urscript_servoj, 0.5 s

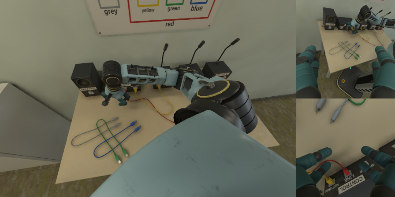R joints 41 43 -49 119 51 -98 31, 449 -155 88, 22 5 -97, 88 42 22, 52, tips 19 -31 116, 19 36 122, -19 36 122, -19 -39 124. L joints 88 119 -70 126 -26 73 -132, 326 296 361, 31 -81 -49, -81 -49 31, 112, tips 19 66 131, 19 -66 131, -19 -66 131, -19 66 131. Torso joints 650. Base. Head -45 56. Camera 102 -49 578, 39 -40 -83, -71 -71 0
servoj([0.7111, 0.7444, -0.8615, 2.0693, 0.8946, -1.7082, 0.5449]) # right
rq_move(137) # right
set_thumb([0.019, -0.031, 0.116]) # right
set_index([0.019, 0.036, 0.122]) # right
set_middle([-0.019, 0.036, 0.122]) # right
set_ring([-0.019, -0.039, 0.124]) # right
servoj([1.5421, 2.0752, -1.2305, 2.1912, -0.4533, 1.2782, -2.3015]) # left
rq_move(0) # left
set_thumb([0.019, 0.066, 0.131]) # left
set_index([0.019, -0.066, 0.131]) # left
set_middle([-0.019, -0.066, 0.131]) # left
set_ring([-0.019, 0.066, 0.131]) # left
set_torso([0.650])
set_base([0.000, 0.000, 0.0000])
set_head([-0.7865, 0.9781])

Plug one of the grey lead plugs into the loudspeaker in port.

servoj([0.6541, 0.5796, -0.9052, 2.0573, 0.7579, -1.7855, 0.9334]) # right
rq_move(194) # right
set_thumb([0.018, -0.021, 0.109]) # right
set_index([0.019, 0.021, 0.109]) # right
set_middle([-0.019, 0.022, 0.110]) # right
set_ring([-0.019, -0.022, 0.109]) # right
